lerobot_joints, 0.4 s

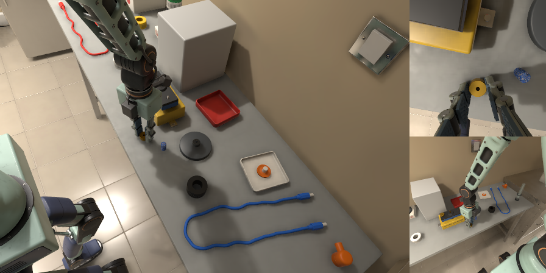R joints 0 27 18 128 -18 27 8, 388 102 28, 0 0 -100, 41 -91 0, 27. Torso joints 375. Base. Camera 219 -313 675, 41 40 -82, 82 -56 14
{"j1.pos": -0.4, "j2.pos": 27.3, "j3.pos": 17.7, "j4.pos": 127.9, "j5.pos": -18.2, "j6.pos": 27.2, "j7.pos": 8.1, "grip.pos": 19, "t1.pos": 375.1, "forward.pos": 0.0, "left.pos": 0.0, "turn_left.pos": 0.0}

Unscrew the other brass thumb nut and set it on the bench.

{"j1.pos": -0.5, "j2.pos": 27.5, "j3.pos": 17.5, "j4.pos": 128.0, "j5.pos": -18.4, "j6.pos": 26.9, "j7.pos": 8.3, "grip.pos": 30, "t1.pos": 375.0, "forward.pos": 0.0, "left.pos": -0.2, "turn_left.pos": 0.0}
